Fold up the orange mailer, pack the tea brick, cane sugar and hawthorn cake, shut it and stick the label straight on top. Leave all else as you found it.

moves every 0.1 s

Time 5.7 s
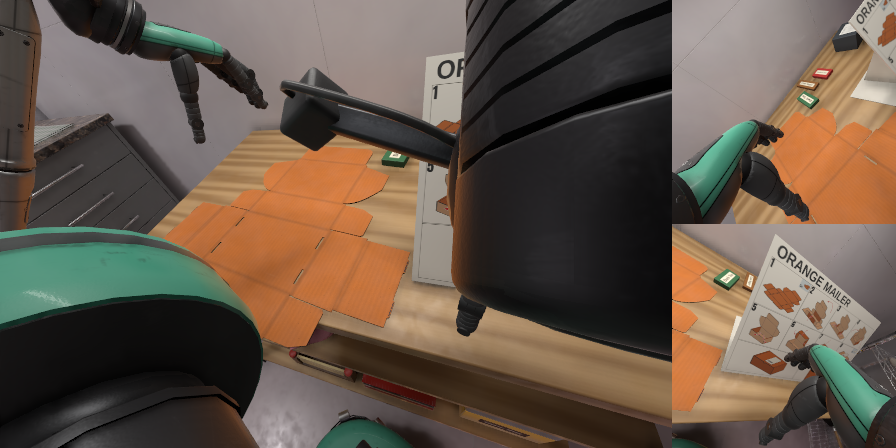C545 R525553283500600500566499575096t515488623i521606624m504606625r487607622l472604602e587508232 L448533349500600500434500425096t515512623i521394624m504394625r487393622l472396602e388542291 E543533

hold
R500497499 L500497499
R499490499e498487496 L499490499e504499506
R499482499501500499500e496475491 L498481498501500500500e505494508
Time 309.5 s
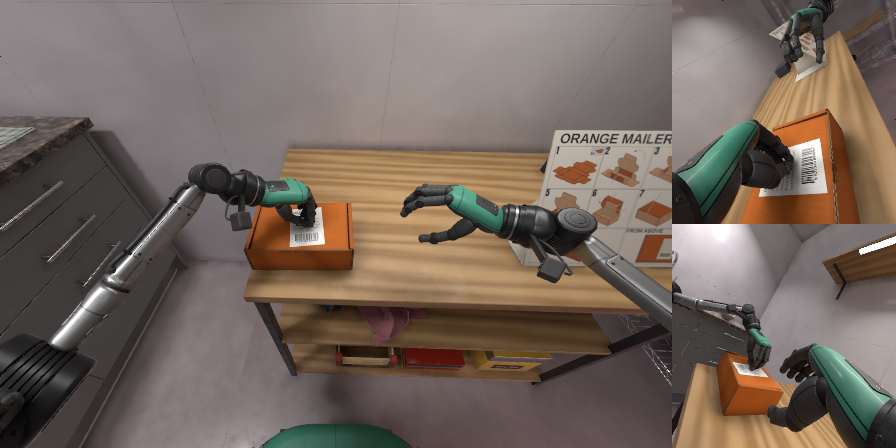C546 R538588333431569521441429540050t515514624i521579625m504579625r488580621l473582609e616572239 L482603348523597512414526457000t515455622i521446626m504451625r487449621l473447609e409584265 E500539

L500497500t500499500i500504499
L500486500t501492497i499507497m500502499
L500478500t502487495i499509496m501504498
L499480500i499509496
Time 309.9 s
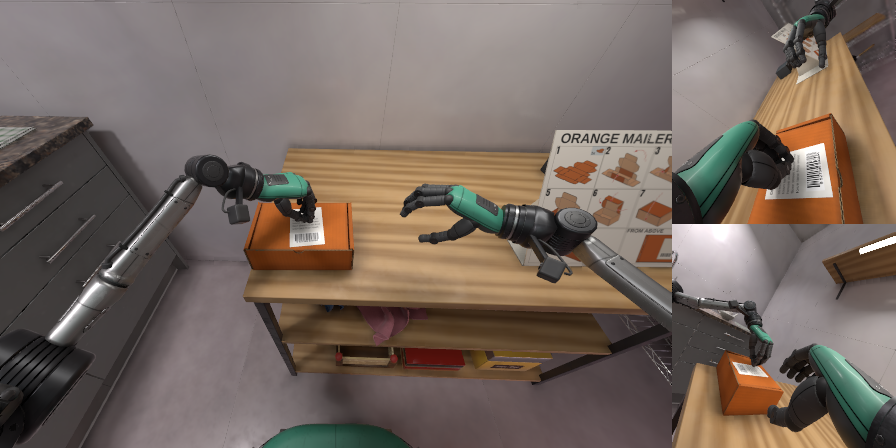C546 R538588333431569521441429540050t515514624i521579625m504579625r488580621l473582609e616572238 L482599348523597511413526457000t514454622i521447625m503450625r487449621l473447609e409583266 E500539

L500487500t502488496
hold
hold
Li498510496
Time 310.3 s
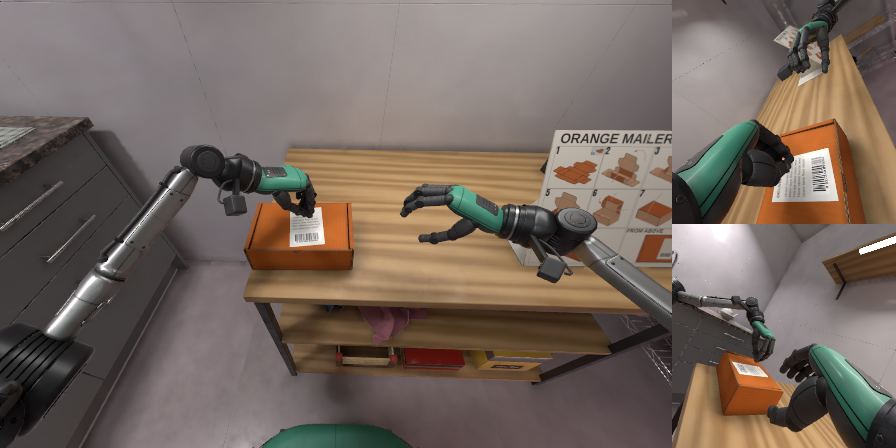C546 R538588333431569521441429540050t515514624i521579625m504579625r488580621l473582609e616572238 L482595348523597511413526457000t515452622i522446625m504450625r487449621l473447609e409582267 E500539

Lt501498499i499505498m500502499
L490494498500497499500t501502500i499502499m500498500r500497501l499497501
L473485496501493499500t500517502i501489501m500488501r500490501l498489502
L459481494501490499500t500529503i501476502m499471502r499472501l499474501
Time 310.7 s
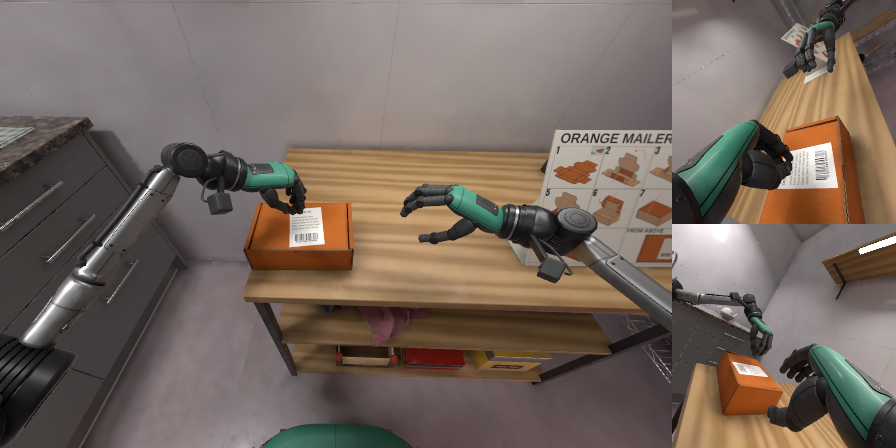C546 R538588333431569521441429540050t515514624i521579625m504579625r488580621l473582609e616572238 L477592347523596513416527453000t515456622i522444626m504447625r487446622l472444610e405581264 E500539

L455482492501489499500t500534502i501474501m500468501r500469500l501472499
L454486490500489499500t500526500i499480499m500478499l502479498
L454488489500489499500t500514499i499489498m501490498l502488498
L454490489501490499500
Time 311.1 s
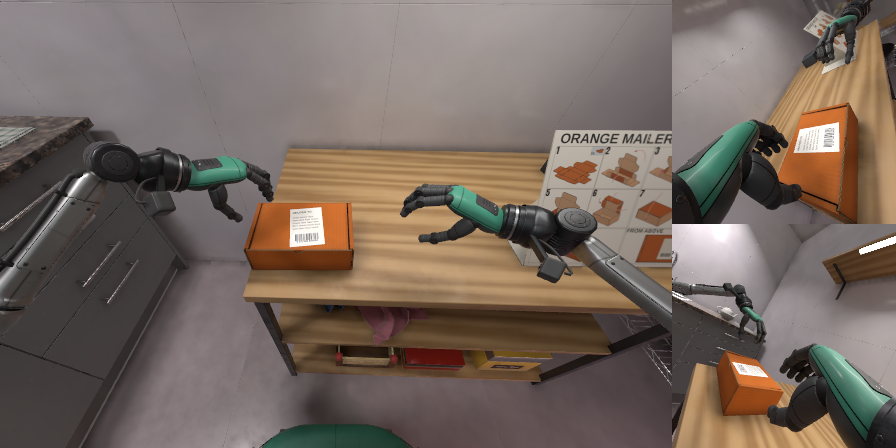C546 R538588333431569521441429540050t515514624i521579625m504579625r488580621l473582609e616572238 L454585343522596519427529438059t515490624i522416626m504417625r487415622l473414609e394578253 E500539

L454492488501490499500t500501500i499498500
L453494487500489499500
L453495487500489499500e485493467
L465496490500492499500
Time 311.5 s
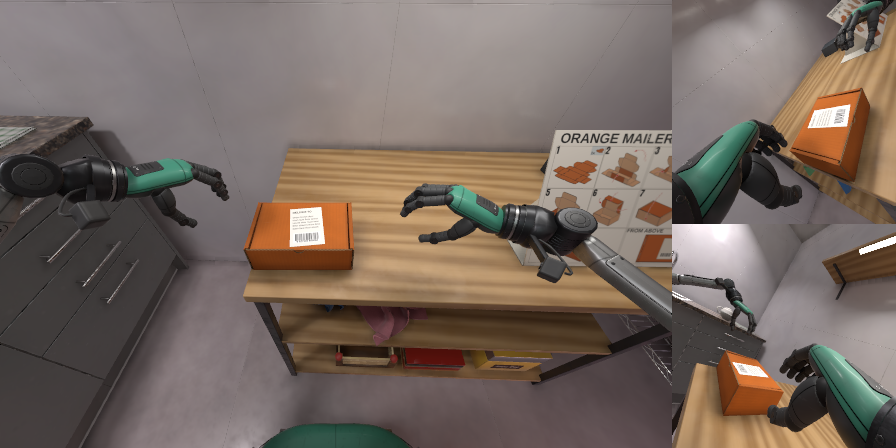C546 R538588333431569521441429540050t515514624i521579625m504579625r488580621l473582609e616572238 L434582338520595523438531428060t515491624i521415626m504416625r487415622l473413609e385574238 E500539

L483499495
hold
hold
hold
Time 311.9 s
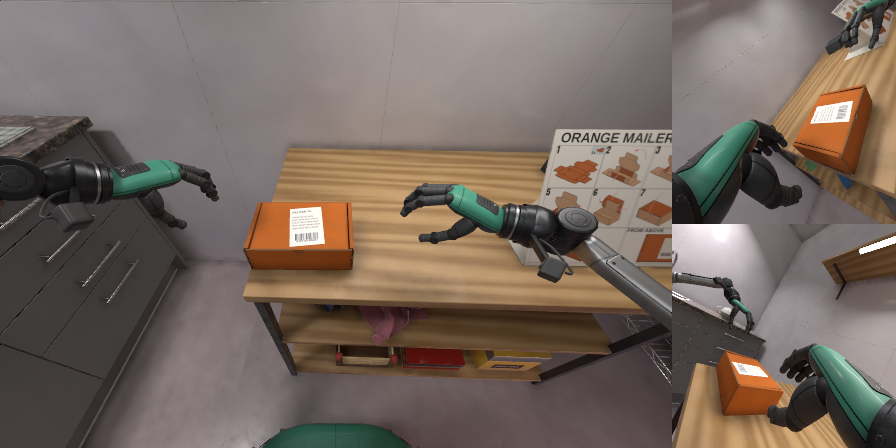C546 R538588333431569521441429540050t515514624i521579625m504579625r488580621l473582609e616571238 L432582337520595523439531427060t515491624i521415626m504416625r487415622l473413609e384574235 E500539

hold
hold
hold
hold
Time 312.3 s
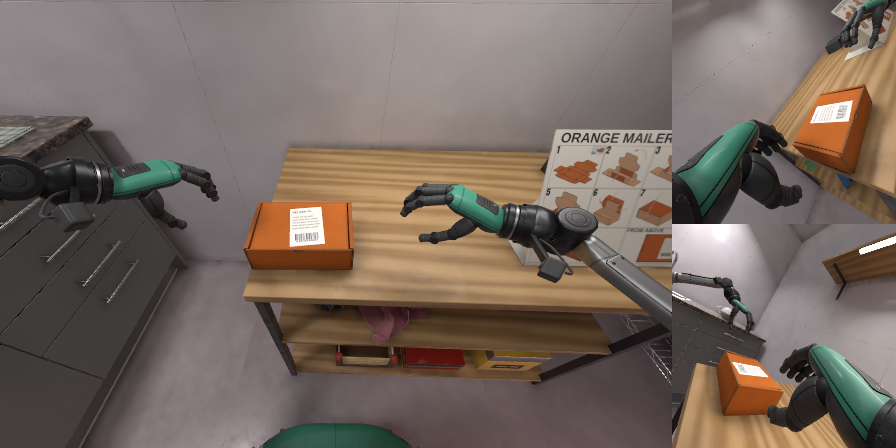C546 R538588333431569521441429540050t515514624i521579625m504579625r488580621l473582609e616571238 L432582337520595523439531427060t515491624i521415626m504416625r487415622l473413609e384574235 E500539

L500499500
hold
hold
hold
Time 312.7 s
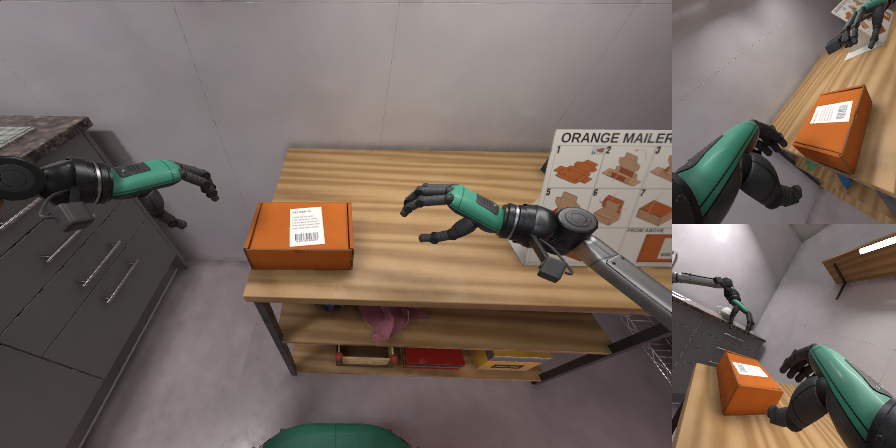C546 R538588333431569521441429540050t515514624i521579625m504579625r488580621l473582609e616571238 L432582337520595523439531427060t515491624i521415626m504416625r487415622l473413609e384574235 E500539

done
